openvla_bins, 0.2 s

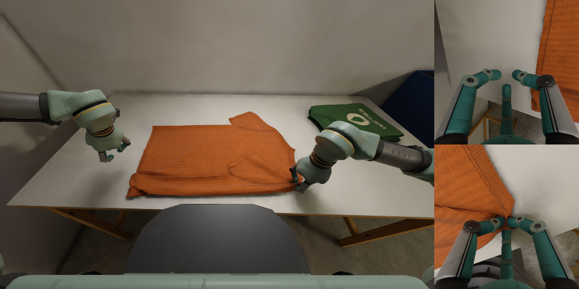R 297 147 537, 1 66 75, 49 65 -58, 5, tips 0 -12 145, 8 4 143, -10 5 144. L -376 24 532, -37 45 82, 83 -25 51, 23, tips 0 20 147, 17 -10 146, -17 -10 147. Base. Head 0 48. Camera 1319, 0 -67 -74

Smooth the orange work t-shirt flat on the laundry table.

129 129 127 128 128 128 15 128 118 132 139 134 134 117 135 134 128 128 128 128 128 128 42 128 128 128 128 128 128 128 128 128 128 128 128 128 128
